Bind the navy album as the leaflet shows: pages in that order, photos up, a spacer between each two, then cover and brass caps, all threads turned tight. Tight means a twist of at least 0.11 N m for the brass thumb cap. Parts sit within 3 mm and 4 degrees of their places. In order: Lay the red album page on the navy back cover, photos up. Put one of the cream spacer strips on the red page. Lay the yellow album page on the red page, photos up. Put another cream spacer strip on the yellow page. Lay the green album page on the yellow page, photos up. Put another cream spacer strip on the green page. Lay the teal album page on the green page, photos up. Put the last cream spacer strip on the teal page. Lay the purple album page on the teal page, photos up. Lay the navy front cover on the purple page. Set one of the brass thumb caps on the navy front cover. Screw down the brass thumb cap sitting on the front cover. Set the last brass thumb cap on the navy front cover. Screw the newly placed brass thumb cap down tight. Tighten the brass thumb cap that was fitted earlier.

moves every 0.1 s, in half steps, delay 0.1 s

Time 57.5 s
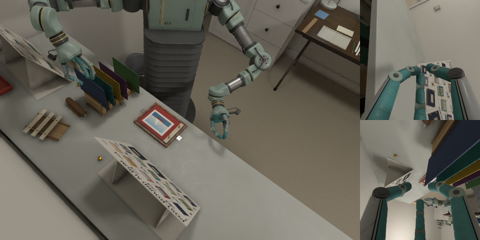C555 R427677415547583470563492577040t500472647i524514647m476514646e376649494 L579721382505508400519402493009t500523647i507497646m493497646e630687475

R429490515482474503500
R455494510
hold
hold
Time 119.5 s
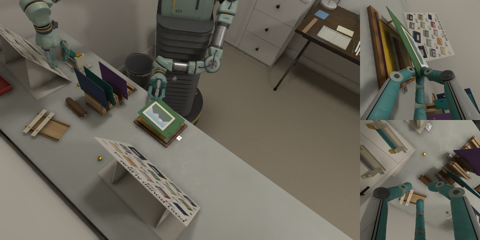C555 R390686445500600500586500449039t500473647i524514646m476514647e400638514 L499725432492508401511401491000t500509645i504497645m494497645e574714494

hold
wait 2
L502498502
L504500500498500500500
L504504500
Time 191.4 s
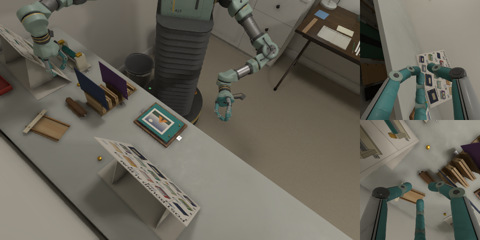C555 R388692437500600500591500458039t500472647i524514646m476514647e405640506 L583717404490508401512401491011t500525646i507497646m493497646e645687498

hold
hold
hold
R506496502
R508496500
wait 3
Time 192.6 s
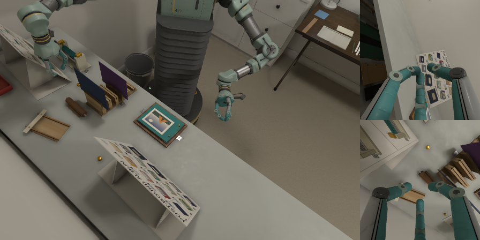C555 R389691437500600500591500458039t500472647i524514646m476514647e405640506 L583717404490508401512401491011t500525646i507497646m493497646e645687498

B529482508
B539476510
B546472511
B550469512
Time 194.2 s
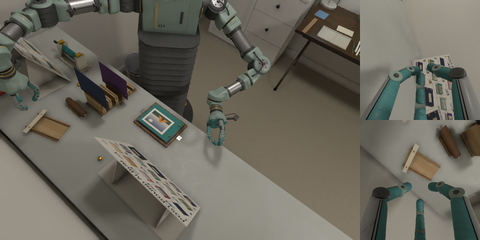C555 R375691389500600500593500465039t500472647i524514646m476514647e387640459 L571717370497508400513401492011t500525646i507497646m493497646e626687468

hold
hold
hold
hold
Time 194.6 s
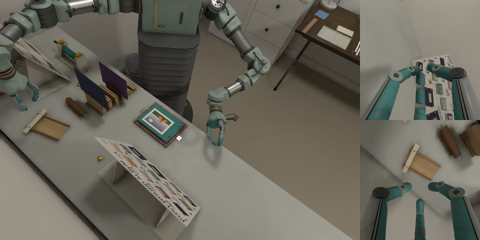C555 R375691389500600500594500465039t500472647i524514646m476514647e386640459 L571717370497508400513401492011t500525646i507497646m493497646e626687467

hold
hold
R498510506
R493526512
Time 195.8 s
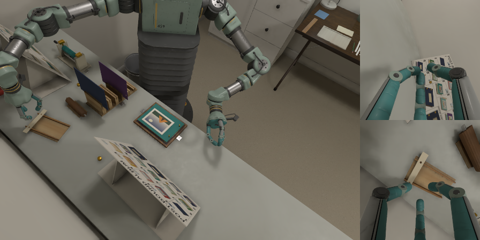C555 R366719397501600501594500465039t500472647i524514646m476514647e382652464 L571717370497508400513401492011t500525646i507497646m493497646e626687467

R487538515
hold
hold
hold
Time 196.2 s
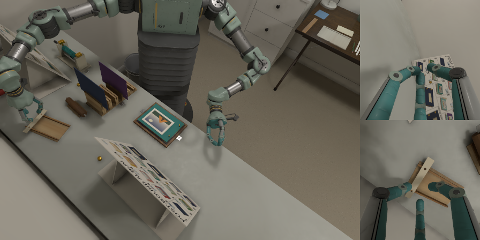C555 R363726399500600500594500465039t500472647i524514646m476514647e381657467 L571717370497508400513401492011t500525646i507497646m493497646e626687467

hold
R502504502
R502514502
R504528502
R502538502498502500500
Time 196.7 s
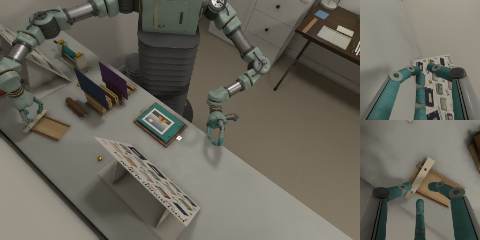C555 R363728399500600500594500465039t500472647i524514646m476514647e381657467 L571717370497508400513401492011t500525646i507497646m493497646e626687467

R502544502
R502546502
R502536502
R502526502
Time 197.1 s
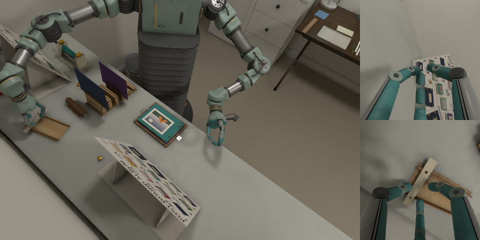C555 R363735399500600500593500464039t500472647i524514646m476514647e382661466 L571717370497508400513401492011t500525646i507497646m493497646e626687467

hold
hold
hold
hold
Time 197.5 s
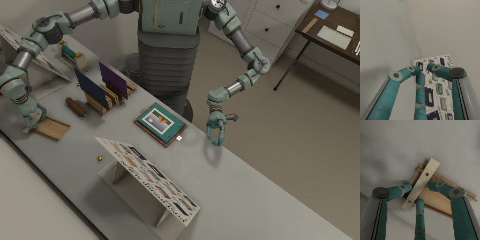C555 R363738398500600500593500464039t500472647i524514646m476514647e383663465 L571717370497508400513401492011t500525646i507497646m493497646e626687467

Rt500504500i497498500m504497500
Rt500505500i496498500m505497500
Rt500505500i496498500
Rt500505500i496498500m505497500
Rt500505500i496498500m505497500
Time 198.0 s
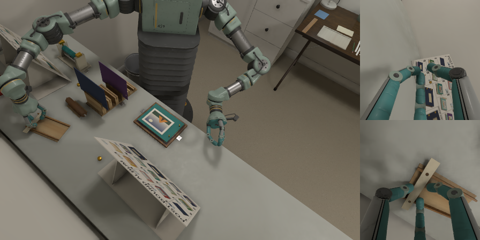C555 R363738398500600500593500464030t500477647i521512646m481511647e383663465 L571717370497508400513401492011t500525646i507497646m493497646e626687467

Rt500505500i496498500m505497500
Rt500505500i496497500m505497500
Rt500505500i496497500m505497499
Rt500505500i496497500m501499499
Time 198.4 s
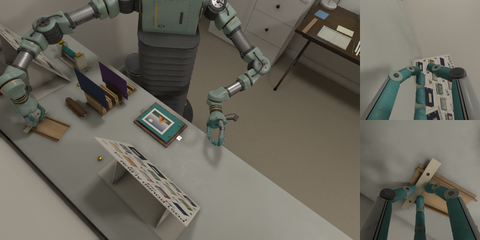C555 R363737398500600500593500464020t500482647i516509647m485509647e383663465 L571717370497508400513401492011t500525646i507497646m493497646e626687467

Rt500506500i495497500
Rt500505500i495497500
Rt500500499i495496500
Ri494495499
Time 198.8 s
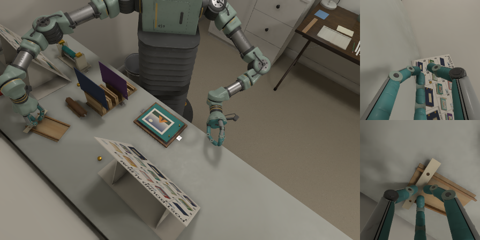C555 R363737398500600500593500464015t500486648i512509648m486509647e383662465 L571717370497508400513401492011t500525646i507497646m493497646e626687467

Ri496496499
Rt500507498i494494496m505497498
Rt500512496i489492492m510494495
Rt500515494i486490489m514492492
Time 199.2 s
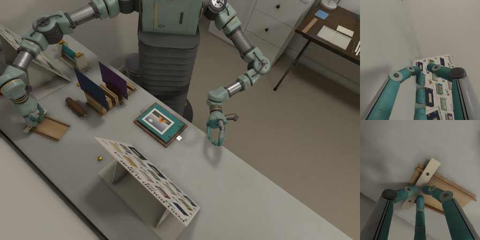C555 R363737398500600500593500464013t500485647i510508648m487509646e383662465 L571717370497508400513401492011t500525646i507497646m493497646e626687467

Ri487489491m511491493
hold
Rm506492495
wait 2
R502492502
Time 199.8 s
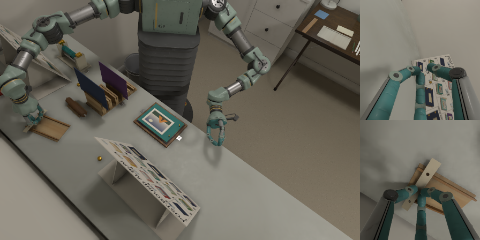C555 R363737398500600500593500464007t500485647i505508645m493508644e383662465 L571717370497508400513401492011t500525646i507497646m493497646e626687467

R504484502
R514468499502502500500
R530454493504504500500
R557442485506510502500
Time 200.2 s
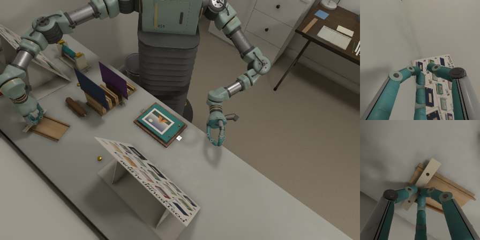C555 R363736398500600500593500464007t500485648i505507645m493508644e382662465 L571717370497508400513401492011t500525646i507497646m493497646e626687467

R583438478510514502500
R611440471512518503500
R630444468514520503500
R640448469512522503500
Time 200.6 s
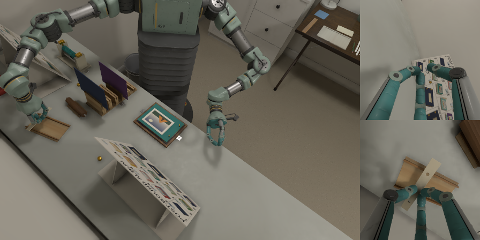C555 R374728395499600504591502458007t500485648i505507645m493508644e384658462 L571717370497508400513401492011t500525646i507497646m493497646e626687467

R646452471512522503500
R649456477510520502500
R651462481510518502500
R653466485506516502500
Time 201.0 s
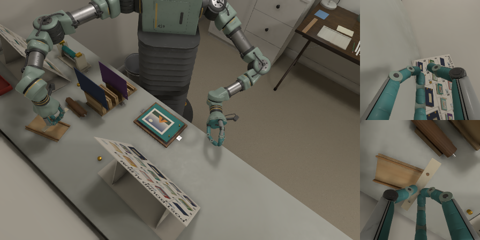C555 R395721391499599511585507448007t500485648i505507645m493508644e390654455 L571717370497508400513401492011t500525646i507497646m493497646e626687467

R653472489506516502500
R654476493504514502500
R654478495502512500500
R656484497500510500500
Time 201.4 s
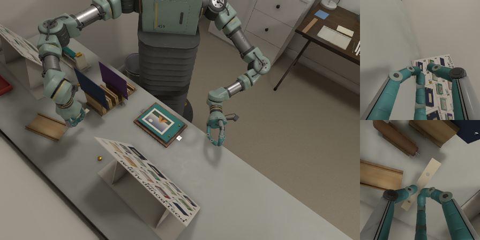C555 R419716388498599514580510441007t500485648i505507645m493508644e398653447 L571717370497508400513401492011t500525646i507497646m493497646e626687467

R656488501500510500500
R656492503498508500500
R656494505498506500500
R656498507496504500500
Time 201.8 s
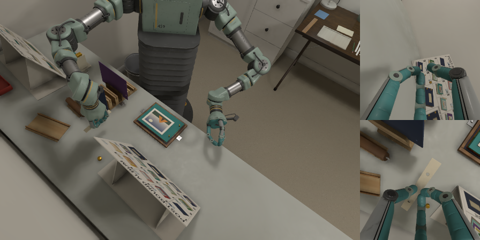C555 R443714388499599514577510437007t500485648i505507645m493508644e407654440 L571717370497508400513401492011t500525646i507497646m493497646e626687467

R656502509496504500500
R656506511494502500500
R654508511494502500500
R654510513492500498500
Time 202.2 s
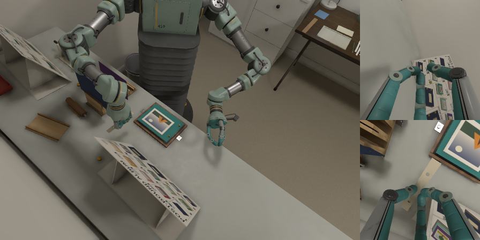C555 R467715388498599512576509435007t500485648i505507645m493508644e420656434 L571717370497508400513401492011t500525646i507497646m493497646e626687467

R654512513492500498500
R653514515490498498500
R653516515490498498500
R651516515490496498500
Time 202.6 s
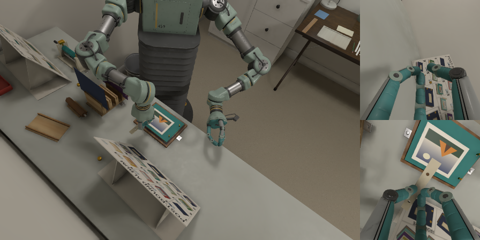C555 R487717390499600509576507435007t500485648i505507645m493508644e436660429 L571717370497508400513401492011t500525646i507497646m493497646e626687467

R649520515490496498500
R635524516490496498500
R617530514490496498500
R588534512
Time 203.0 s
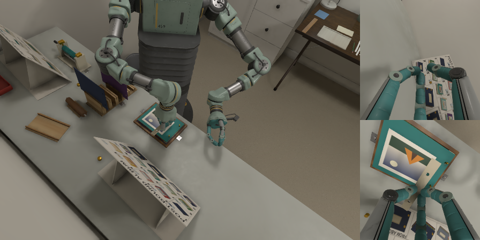C555 R514720392500600504577503436007t500485648i505507645m493508644e454662427 L571717370497508400513401492011t500525646i507497646m493497646e626687467

R558538507
R530534505
R512526505
R502516502498500500500
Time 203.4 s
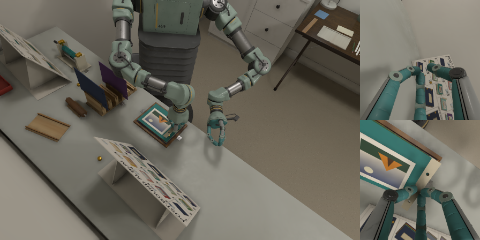C555 R525725393500600501578501437007t500485648i505507645m493508644e464666428 L571717370497508400513401492011t500525646i507497646m493497646e626687467

hold
hold
hold
hold
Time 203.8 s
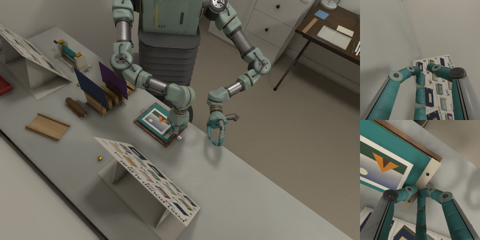C555 R526728393500600500578500437007t500485648i505507645m493508644e465668428 L571717370497508400513401492011t500525646i507497646m493497646e626687467

hold
hold
R494496504
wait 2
R496498502
hold
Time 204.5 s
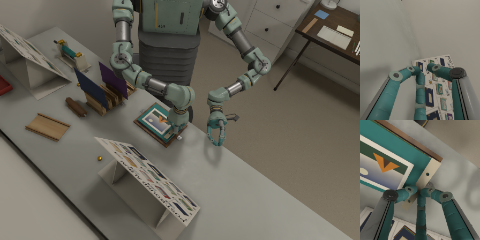C555 R526728393500600500578500437007t500485648i505507645m493508644e464668428 L571717370497508400513401492011t500525646i507497646m493497646e626687467

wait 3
R498500502500498500500
R498504500500496500500
R498508500
R498510500500496500500
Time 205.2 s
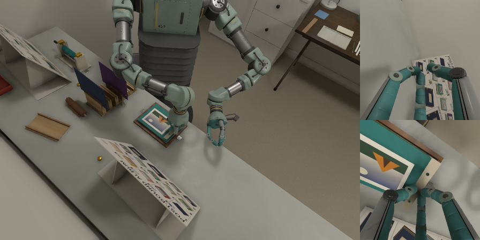C555 R526729393500600500578500438007t500485648i505507645m493508644e464668428 L571717370497508400513401492011t500525646i507497646m493497646e626687467

R498510502
R498510502
R498510502
R498496502
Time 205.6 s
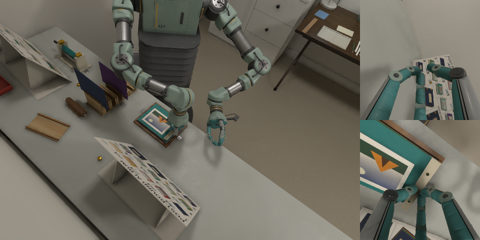C555 R526731393500600500579500439007t500485648i505507645m493508644e465669429 L571717370497508400513401492011t500525646i507497646m493497646e626687467

hold
hold
hold
hold
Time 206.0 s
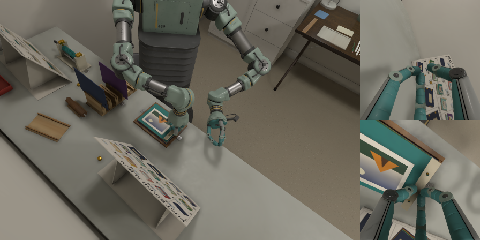C555 R526731393500600501579500439007t500485648i505507645m493508644e465669429 L571717370497508400513401492011t500525646i507497646m493497646e626687467

hold
hold
R498492502498500500500
hold
R498496502
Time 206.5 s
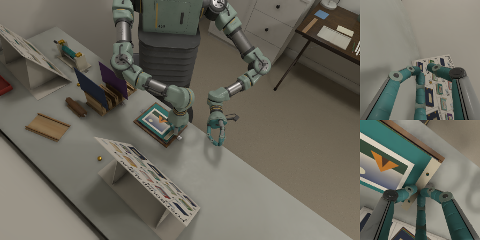C555 R526730392500600500579500439007t500485648i505507645m493508644e465669429 L571717370497508400513401492011t500525646i507497646m493497646e626687467

R498502504
R498508504
R498510504
R498510502
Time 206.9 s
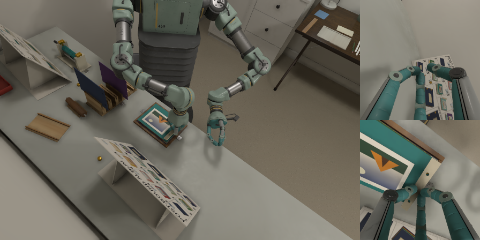C555 R526730392500600500579500439007t500485648i505507645m493508644e465669429 L571717370497508400513401492011t500525646i507497646m493497646e626687467

R498512502
R498510502
R498508502
R498498502
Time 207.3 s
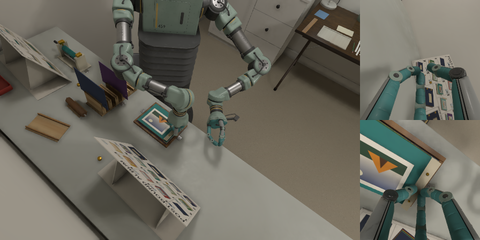C555 R526732393500600500579500439007t500485648i505507645m493508644e465670429 L571717370497508400513401492011t500525646i507497646m493497646e626687467

hold
hold
hold
hold
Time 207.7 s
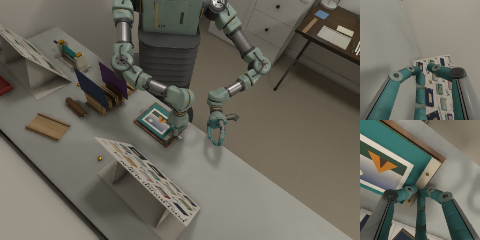C555 R526732393500600500579500439007t500485648i505507645m493508644e465670429 L571717370497508400513401492011t500525646i507497646m493497646e626687467

hold
Rt500514493i492492494m506493496
Rt500506496i500496497m499497499
Rt500494498i512503501m489503502
Rt500488499i519507502m483506503
R498496502t500487500i520508503m484507503
Rt500491500i512506501
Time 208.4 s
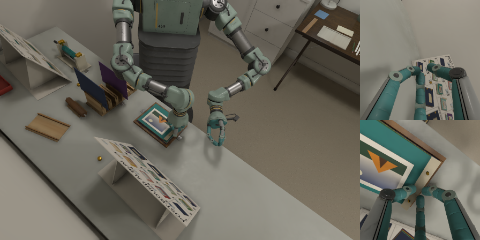C555 R526732392500600500579500439020t500480646i513509645m485509645e465670429 L571717370497508400513401492011t500525646i507497646m493497646e626687467

Rt500497500m496502500
Ri501500500
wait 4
R498494502
R498486504
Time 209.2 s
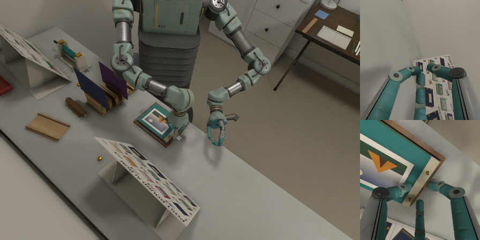C555 R526732392500600500579500439041t500472647i525514647m475514646e465670429 L571717370497508400513401492011t500525646i507497646m493497646e626687467

R498472504
R494452506
R488432509498496498500
R473418517496488492500
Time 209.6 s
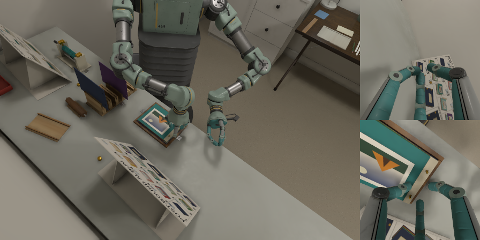C555 R526728393500600499579500439041t500472647i525514647m475514646e464668428 L571717370497508400513401492011t500525646i507497646m493497646e626687467

R457412526495480486500
R436412537491472480500
R422414546489466475500
R407418554485462473500
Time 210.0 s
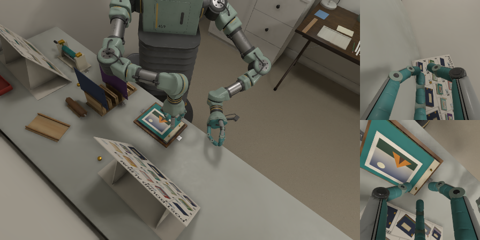C555 R519715396508600496585492448041t500472647i525514647m475514646e453662427 L571717370497508400513401492011t500525646i507497646m493497646e626687467

R401422557483458475500
R395426559481458477500
R391430559479456479500
R385434559477458481500
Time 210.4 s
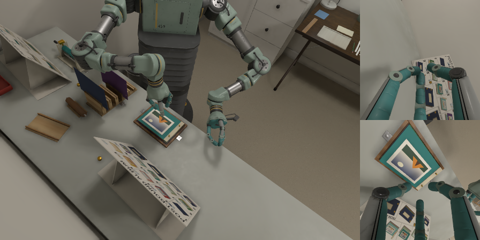C555 R505703404522597490592476469041t500472647i525514647m475514646e430661431 L571717370497508400513401492011t500525646i507497646m493497646e626687467

R381438558477456483500
R377442556475456485500
R375446554473456489500
R373450552472458491500
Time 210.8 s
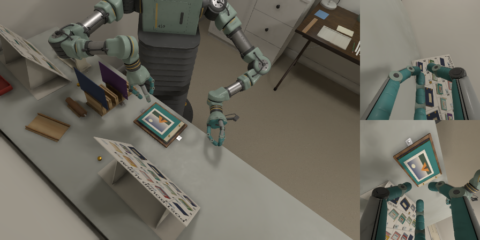C555 R487694412534593484593465494041t500472647i525514647m475514646e406659442 L571717370497508400513401492011t500525646i507497646m493497646e626687467

R371452550470458495500
R370454546470458497500
R368458542468458498500
R368462538468458500500
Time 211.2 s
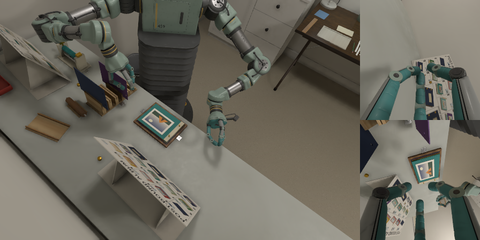C555 R467687419542588479590462521041t500472647i525514647m475514646e386657460 L571717370497508400513401492011t500525646i507497646m493497646e626687467

R368464534468458502500
R368468530468458506500
R367468524468458508500
R369472518467458510500
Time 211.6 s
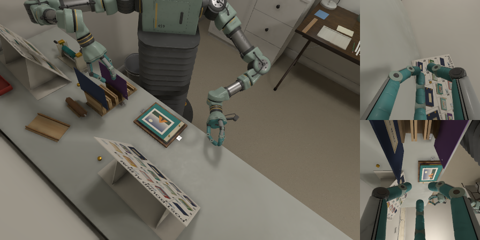C555 R447682424546585473583469546041t500472647i525514647m475514646e372653483 L571717370497508400513401492011t500525646i507497646m493497646e626687467

R369472514467458510500
R371476508467458512500
R374476504467460514500
R382478500469462515500
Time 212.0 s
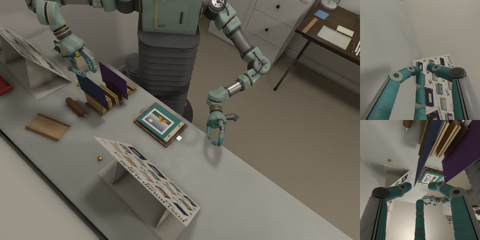C555 R427678425548582470572483567041t500472647i525514647m475514646e366648502 L571717370497508400513401492011t500525646i507497646m493497646e626687467

R396482499473466515500
R418486498479474511500
R442490497486480509500
R468492498
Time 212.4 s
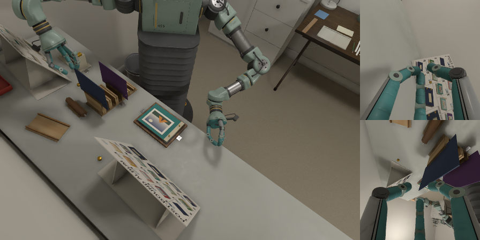C555 R411675425548581466560498580041t500472647i525514647m475514646e365645510 L571717370497508400513401492011t500525646i507497646m493497646e626687467

R486494501496494504500
hold
hold
hold
hold
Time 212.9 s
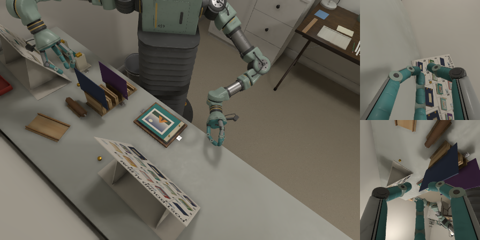C555 R408675424548581466557501582041t500472647i525514647m475514646e365644511 L571717370497508400513401492011t500525646i507497646m493497646e626687467

hold
R504498502
R506498502
R508498502
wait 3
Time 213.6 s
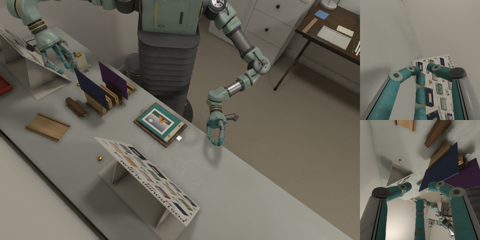C555 R408675424548581466557501582041t500472647i525514647m475514646e365644511 L571717370497508400513401492011t500525646i507497646m493497646e626687467

hold
B497502499
B488508497
B475516493
B463525490
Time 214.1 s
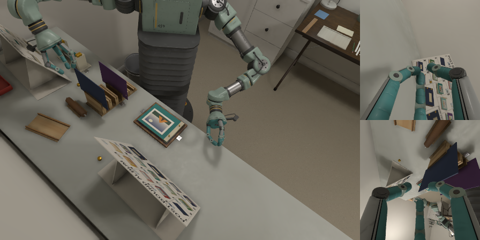C555 R408675425548581466557501582041t500472647i525514647m475514646e366644513 L571717370497508400513401492011t500525646i507497646m493497646e627687469

B454531487
B449535486
B448535486
R498502494 B452532487
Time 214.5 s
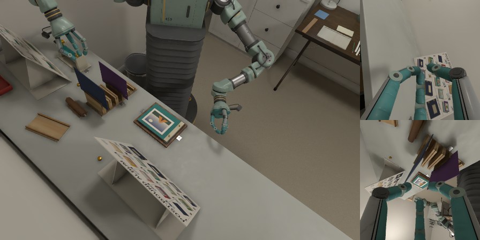C555 R415675445547581465559501580041t500472647i525514647m475514646e376644537 L576717386494508400513401492011t500525646i507497646m493497646e636687483

B460526489
B471519492
B484511496
hold
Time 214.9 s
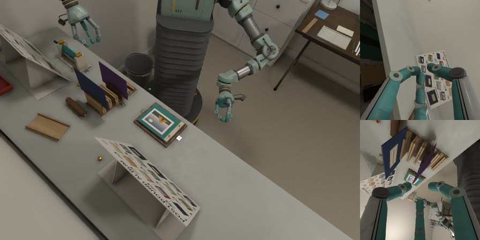C555 R425674469545581463562501578041t500472647i525514647m475514646e387645557 L583717404490507401513401491011t500525646i507497646m493497646e644687496

hold
hold
hold
hold
